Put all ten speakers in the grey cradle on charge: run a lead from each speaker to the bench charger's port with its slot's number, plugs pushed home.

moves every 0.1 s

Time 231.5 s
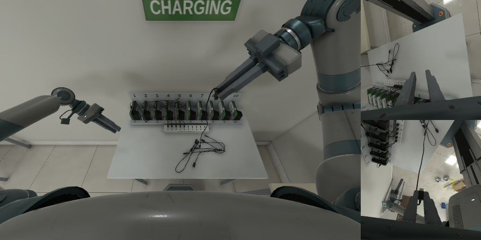C556 R524567318432571481527500404015e630578313 L411649331555582486417555499027e339578263 E500556

R454499500
R448499500
R443499500
R440500500
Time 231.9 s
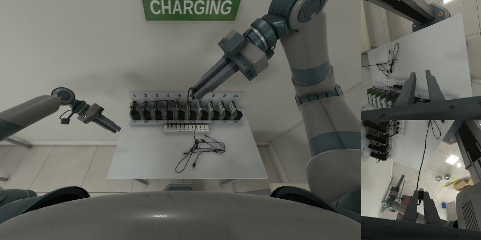C556 R506567318432571480527500404015e616577324 L411649330555582486417555499027e339578263 E500556

R438501500
R439505500
R442510500
R447516500
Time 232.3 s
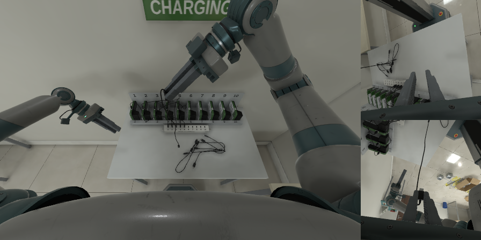C556 R485569318432571480528499404015e597576334 L411649330555582486417555499027e340578263 E500556

R452521499e457517510
R459527499
R466531500
R474536500
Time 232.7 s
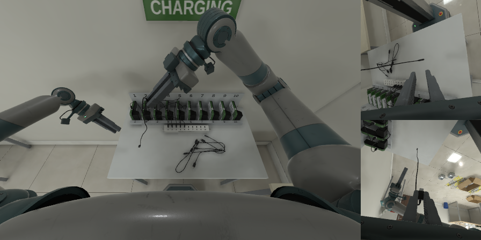C556 R470579318432571480527500404015e584582337 L411649330555582486417555499027e340578263 E500556

R481540501
R491545504
R501548509500502500500
R513551515500503500500
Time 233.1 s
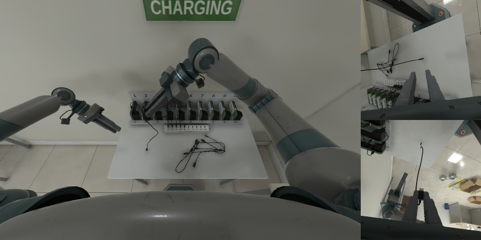C556 R467595321432570481526500404015e583593333 L412649330555582486417555499027e340578263 E500556

R522553520501504500500
R529553523501505500500
R533553525501505500500
R534554526500505500500
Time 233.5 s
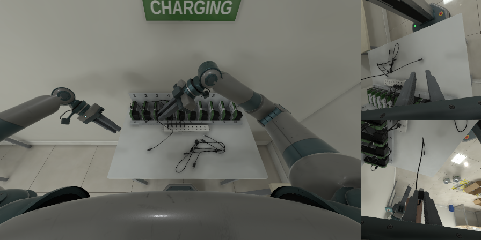C556 R476614329431570485521500402015e595604323 L411649330555582486417555499027e340578263 E500556

R535554525500505499500
R535554525500505499500
R536554525501505499500
R535554526501505500500
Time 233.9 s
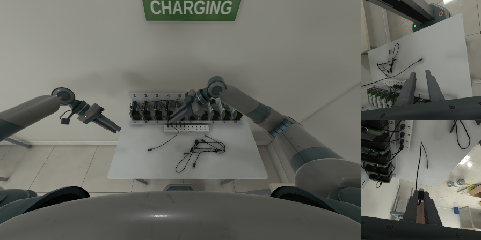C556 R488633339430571489516500401015e606611312 L411649330555582486417555499027e340578263 E500556

R535554526501505500500
R535554526500506500500
R534554526500506500500
R533554528500506500500
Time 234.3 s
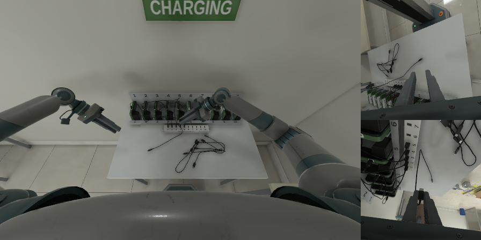C556 R498649347429570492511499401015e613615303 L411649330555582486417555499027e339578263 E500556

R532553529501505500500
R531553530501505499500
R528553530501505499500
R523550527501505499500
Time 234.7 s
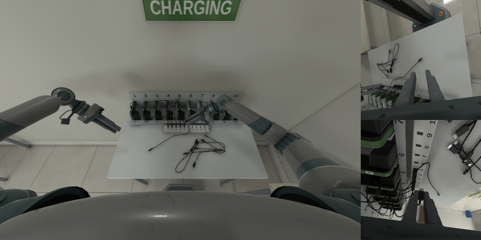C556 R509670359429570497505500400015e614619298 L411649331555582486417555499027e339578263 E500556

R518546522
R512539515500503500500
R507531509
R504522503
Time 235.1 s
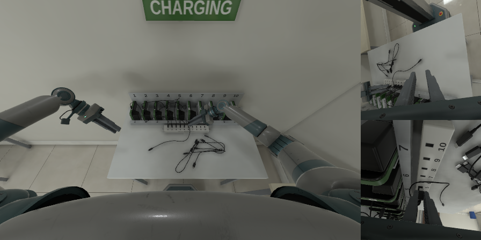C556 R513684365429570498502499400015e610623297 L411649330555582486417555499027e340578263 E500556

R501513500
R501506499
hold
hold
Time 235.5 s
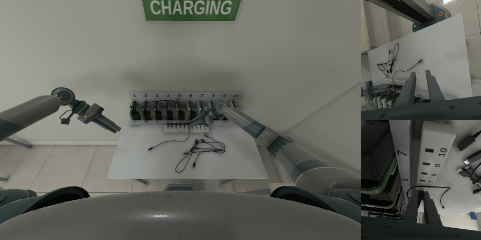C556 R513686365429571499501500400015e609624297 L411649330555582486417555499027e340578263 E500556

hold
hold
hold
hold
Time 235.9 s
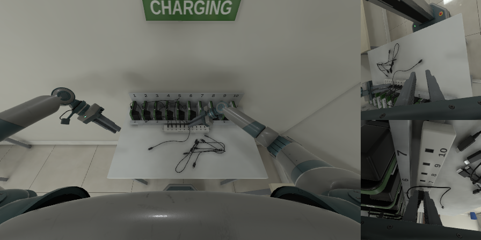C556 R513687365429571499501500400015e609624297 L411649330555582486417555499027e340578263 E500556

R502499500
hold
hold
hold
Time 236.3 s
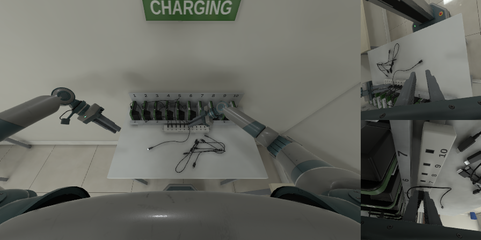C556 R513687365429571499501500400015e609624297 L411649330555582486417555499027e340578263 E500556

hold
hold
hold
hold
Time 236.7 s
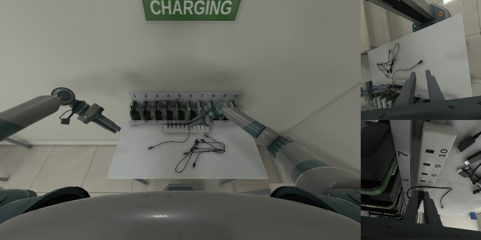C556 R513687365429571499501500400015e609624297 L411649330555582486417555499027e340578263 E500556

hold
hold
hold
hold
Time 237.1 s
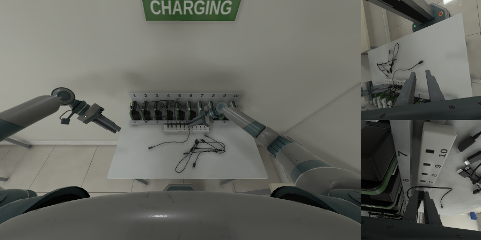C556 R513687365429571499501500400015e609624297 L411649330555582486417555499027e340578263 E500556

hold
hold
hold
hold
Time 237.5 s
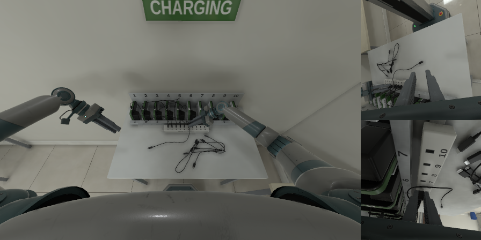C556 R513687365429571499501500400015e609624297 L411649330555582486417555499027e340578263 E500556

hold
hold
R501496499501500500500
R502493499501500499500
R507491499
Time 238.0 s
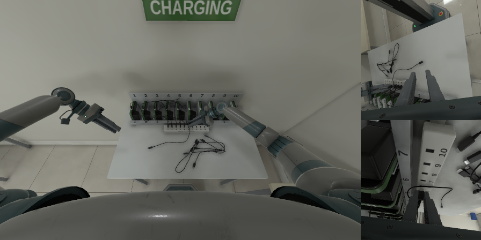C556 R513686365429571499501500400015e610624297 L411649330555582486417555499027e340578263 E500556

R512493498501500500500
R515498498501500500500
R515503498
R510506499
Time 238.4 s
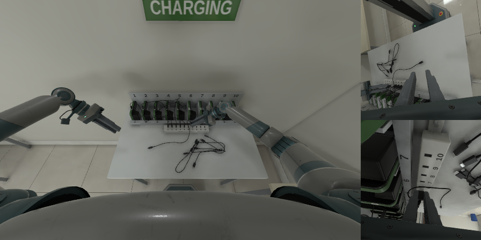C556 R517685365430571500501501400015e612623295 L411649330555582486417555499027e339578263 E500556

R504509499
R495508500
R489505499
R485501499
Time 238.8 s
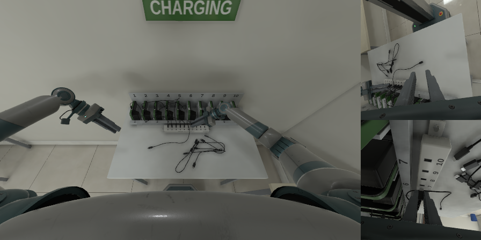C556 R517687365430571500501501400015e611624295 L411649330555582486417555499027e339578263 E500556

R485499499
R486499499
R489499499
hold
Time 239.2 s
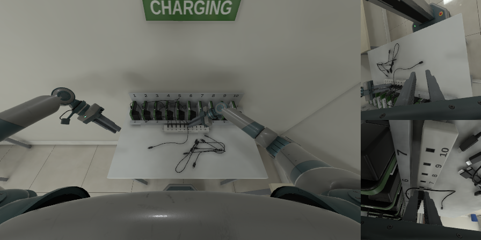C556 R512688365430571500501501400015e608625297 L411649330555582486417555499027e340578263 E500556

R498499499
hold
hold
R502499499
R504499499499500500500
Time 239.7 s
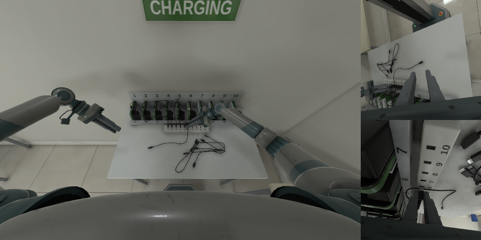C556 R511688365430571500501501400015e608625297 L411649330555582486417555499027e340578263 E500556

R506499499
R507499499
R506499499499500500500
hold
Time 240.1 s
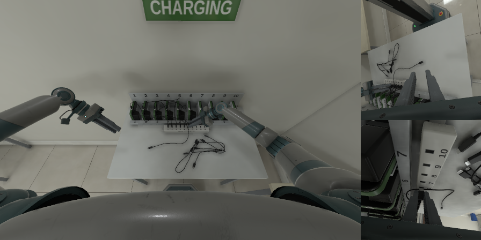C556 R513688365430571499501500400015e608625297 L411649330555582486417555499027e340578263 E500556

R502502499
R501504499
R500506499
R500506499
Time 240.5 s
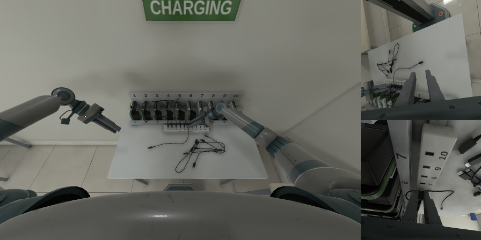C556 R513689365430571499501500400015e608625297 L411649331555582486417555499027e340578263 E500556

R500507499
R500508498500500500500
R500510498
R500511498
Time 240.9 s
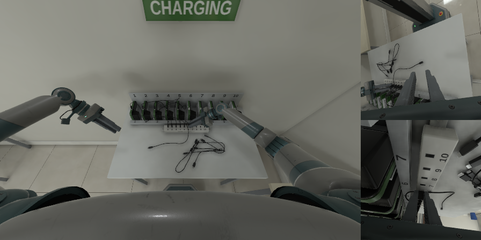C556 R513690366429570499501500400015e607626297 L411649331555582486417555499027e340578264 E500556

hold
hold
R500503498500500499500
R500500499500500500513
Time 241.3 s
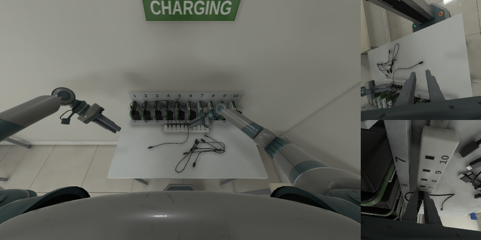C556 R513691366429570499501500400017e607626297 L411649331555582486417555499027e340578264 E500556

R500499499
hold
hold
R502498498
